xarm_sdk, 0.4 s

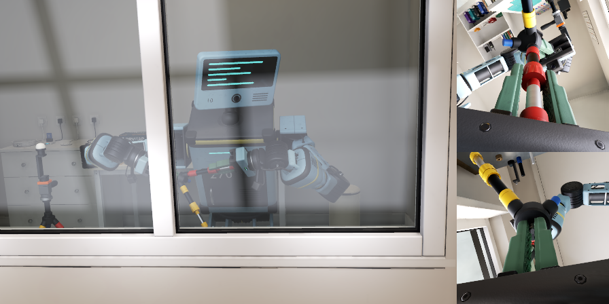R 520 -147 296, -2 90 -44, -100 1 6, 6. L 542 -11 319, -15 -96 -22, 73 -26 63, 23. Base. Camera 2051 221 643, -98 -12 -17, -11 99 -4
right.set_servo_cartesian([520.5, -146.7, 296.0, 172.0, 63.8, -97.9])
right.set_gripper_position(48)
left.set_servo_cartesian([542.2, -11.4, 319.3, 109.1, 47.9, 5.5])
left.set_gripper_position(178)
base.move(0.0, 0.0, 0.0)

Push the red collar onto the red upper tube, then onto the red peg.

right.set_servo_cartesian([520.8, -143.8, 295.8, 171.1, 64.4, -98.7])
right.set_gripper_position(0)
left.set_servo_cartesian([540.4, -22.3, 317.1, 109.0, 47.9, 5.5])
left.set_gripper_position(0)
